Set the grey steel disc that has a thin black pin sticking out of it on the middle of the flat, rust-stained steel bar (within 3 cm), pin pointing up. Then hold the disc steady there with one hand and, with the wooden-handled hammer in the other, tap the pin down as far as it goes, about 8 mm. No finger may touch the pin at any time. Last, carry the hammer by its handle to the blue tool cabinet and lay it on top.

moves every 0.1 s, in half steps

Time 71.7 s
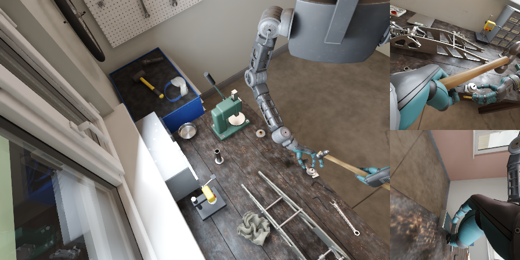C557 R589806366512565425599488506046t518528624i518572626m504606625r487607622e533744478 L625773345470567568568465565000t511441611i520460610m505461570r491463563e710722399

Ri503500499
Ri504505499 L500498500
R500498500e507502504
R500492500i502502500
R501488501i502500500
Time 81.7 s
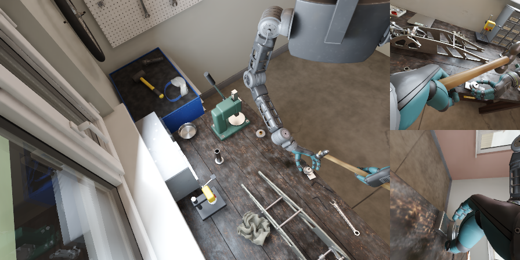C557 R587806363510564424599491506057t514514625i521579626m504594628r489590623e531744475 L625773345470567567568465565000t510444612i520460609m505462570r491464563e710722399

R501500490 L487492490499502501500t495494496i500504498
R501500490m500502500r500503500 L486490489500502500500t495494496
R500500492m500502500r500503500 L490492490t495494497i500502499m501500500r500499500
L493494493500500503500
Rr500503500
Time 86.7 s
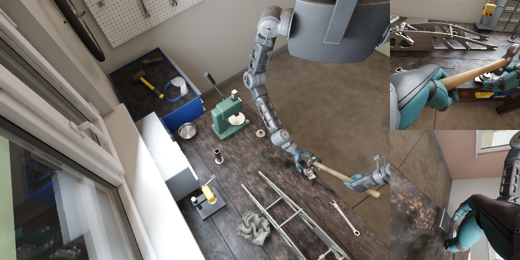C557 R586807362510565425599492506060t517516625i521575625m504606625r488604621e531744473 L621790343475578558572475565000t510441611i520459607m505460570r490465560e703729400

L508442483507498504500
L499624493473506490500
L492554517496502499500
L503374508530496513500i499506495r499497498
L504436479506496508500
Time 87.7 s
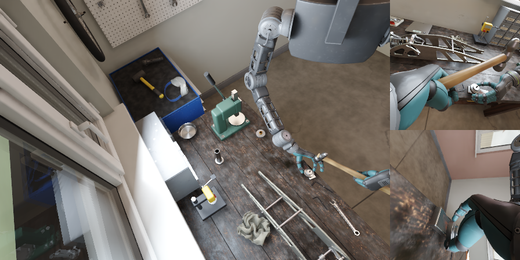C557 R588805360511564424599491506059t517516625i521575625m504606625r488604621e531744473 L623771341471571565571470564000t510441610i520459606m505460569r489464561e707724397

Lr501497497
hold
L501494496
hold
Rt499498500i500503500
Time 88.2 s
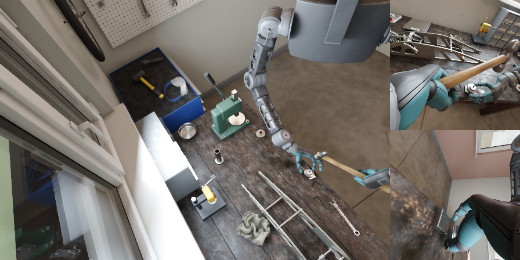C557 R587806361510564424599491506059t517516625i521576625m504606625r488604621e531744473 L622772343471569566571469563000t510441610i520459606m505460569r490464560e707724397

hold
Rt499498500
Rt499498500i500503500
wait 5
Rt500499500
hold
hold
R500500492t500500499r500502500
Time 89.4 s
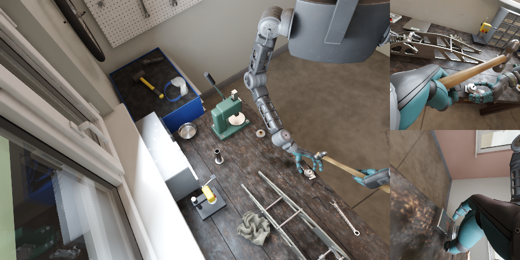C557 R587806361510564424599491506065t515513625i521580625m504606625r488604621e531744473 L622772343471569566571469563000t510441610i520459606m505460569r490464560e707724397

R500500486
R501498482
R501500484r500502500
R503500489
Rt500500501
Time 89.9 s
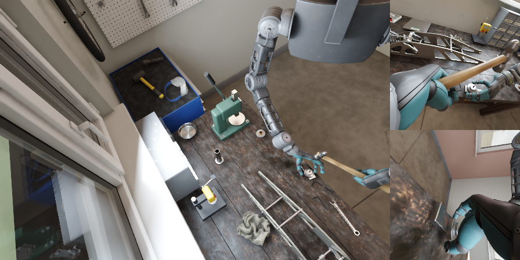C557 R588806357510564424599491506065t515513624i521580625m504606625r487607621e532744470 L622772342471569566571469563000t510441610i520459606m505460569r490464560e707724397

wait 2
Rt501508500i500496500
hold
Ri500496500
Rt501505499i500496500
hold
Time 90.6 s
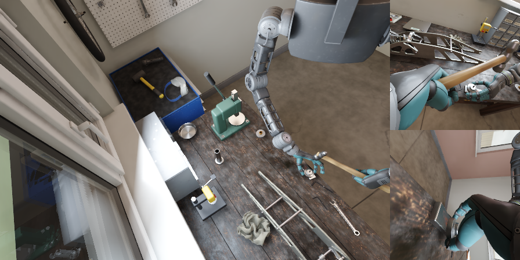C557 R587806357510564424599491506058t516519624i521577625m504606625r487607621e532744470 L622772342471569566571469563000t510441610i520459606m505460569r490464560e707724397

Rt501504500
hold
hold
hold
R497500503 L500498500
R497500508 L499498501
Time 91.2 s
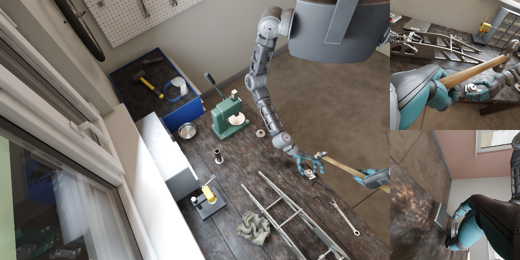C557 R587806358510564424599491506058t516519625i521577626m504606625r487607621e532744470 L622772343471569566571469563000t510441610i520459606m505460569r490464560e707724397

R497500514 L497498506499500504500
R499500518 L494498508
R497500523 L494500511497500503500
R496500524 L493498513
R496500521 L494498511499500504500
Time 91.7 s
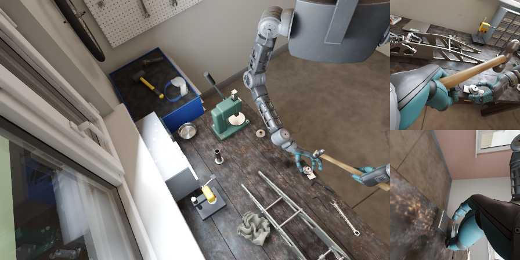C557 R586806363510564424599491506057t516519625i521577626m504606625r487607621e530744475 L621772345471570565571471564000t510441610i520459606m505460569r490464560e708724399

R497502517 L496498510499500504500
R497502511 L497500506
R499502507 L497498506
hold
hold
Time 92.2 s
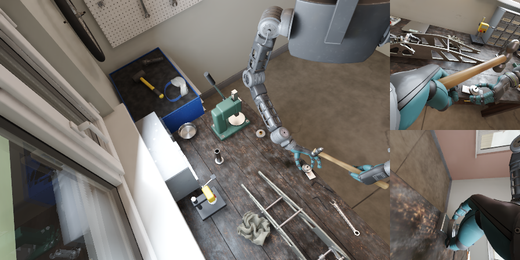C557 R586806365510564424599491506057t516519625i521577626m504606625r487607621e530744477 L620772347471571564571472564000t510441610i520459606m505460569r490464560e709724400

L500498497
hold
L499520499496502501500
L494630492470504493500
L493724487449508486500
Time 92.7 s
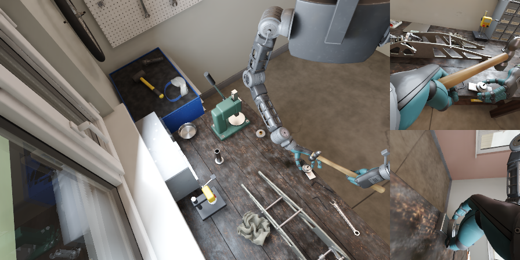C557 R586806365510564424599491506057t516519625i521577626m504606625r487607621e530744477 L620789344475580555571477566000t510441610i520459606m505460569r490464560e707726401

L497582497483502497500
L504364501528494514500e535464479
L510424487511498506500e524476484
L499624493472506492500
L492574514492502497500r501497497
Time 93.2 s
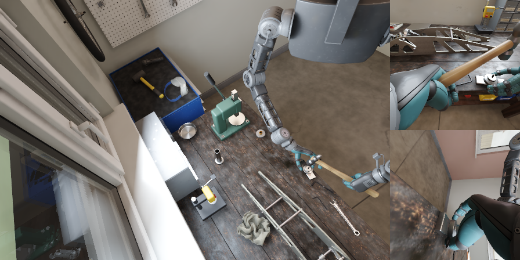C557 R586806365510564424599491506055t517521625i521576625m504606625r487607621e530744477 L619800344477584549572481567000t510441610i520460605m505459569r490464560e704729402

L501372513531496511500t505479484i498506495
L510422484511498506500m501500494r501497498
L500622492472506492500i498507494
Rt500502500i500499500 L492576517492502497500
Ri500498500 L503372511530496513500
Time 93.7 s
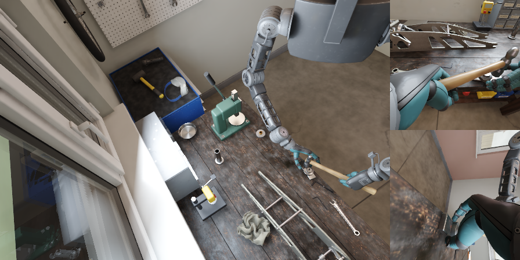C557 R585807367510565425599492506052t517523625i521574625m504606625r487607621e530744477 L619794347476581553571477566000t511441610i520459606m505460570r491465559e703730403

L510418482511496508500r498497499
L500622489472506492500
Rt500501500 L490578518492504497500i498505496r497497499
Rt501502500i500499500 L501358513534496514500i498505495
L514292486540492520500i497509492m501499493r499496499
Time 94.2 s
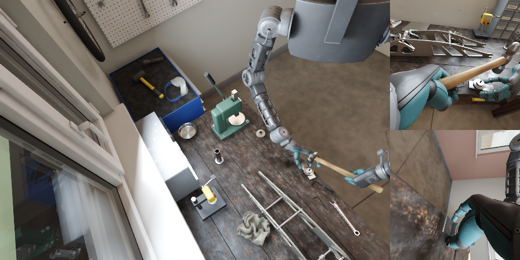C557 R586806365510564424599491506051t517523625i521573625m504606625r487607621e530744477 L620778344472575559571475566000t511441610i520459605m505460569r488464560e706727402

L508394494r501497499
Rt501502499
Rt501502499i500499500
L503494494503500503500r502498496
Ri500499500
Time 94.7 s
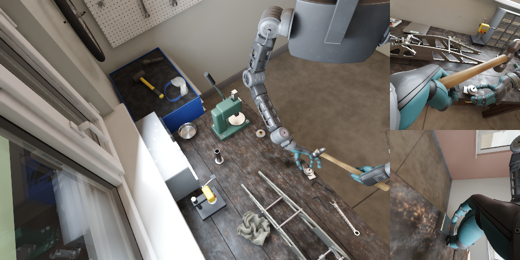C557 R586806365510564424599491506050t517524624i521572625m504606625r487607621e530744477 L620772345470571563571472564000t511441610i520460605m505460569r490464560e709724400

Rt498489501i500507501 L500498500r503498495
Rt498486501
Rt498486501i499507501 Lr501497497
Rt498488500i500506500 Lr498497499
Ri500506500
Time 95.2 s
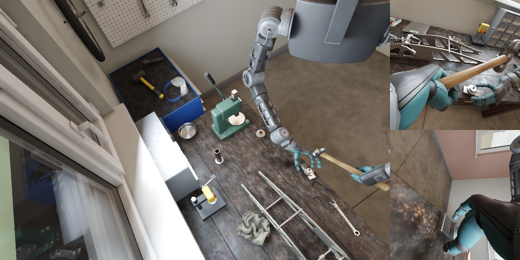C557 R586806365510564424599491506071t515507625i521581626m504606625r487607621e530744477 L620772345470571564571472564000t511441610i520460605m505460569r492464559e709724400

Ri500505500
Rt500497499i500505499
Ri500504499
Ri500505499
Ri500504500
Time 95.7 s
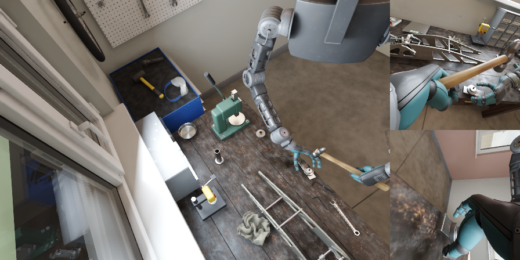C557 R586806365510564424599491506079t515503624i521588625m504606625r487607621e530744477 L620772345470571564571472564000t511441610i520460605m505460569r491464559e709724400

Ri500503500
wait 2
R500498500
R500496500
R500492500
R500488500 L500502497500500503500
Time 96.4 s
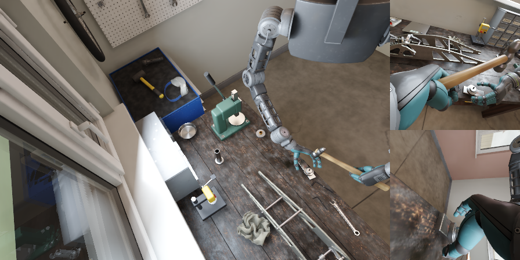C557 R586805365510564424599491506080t515503624i521591626m504606625r487607621e529744477 L620772345470571564571472564000t511441610i520460605m505460569r491464559e709724400

R500482497 L501518493497500500500
R501480496497498500500 L504534487493500499500
R500480492493496499500 L507552482489502497500
R501480490490494499500 L507564479487502496500
R501482484489492497500 L506568480487502496500
